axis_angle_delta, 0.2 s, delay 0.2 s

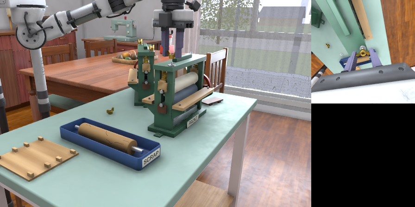R 813 -123 1116, 1 0 -100, 90 -43 1, 36. Base. Camera 965 -887 1229, -24 91 -33, 97 26 1

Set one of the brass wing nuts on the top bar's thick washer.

position: 0.0 0.1 -1.4; gripper: 0.0
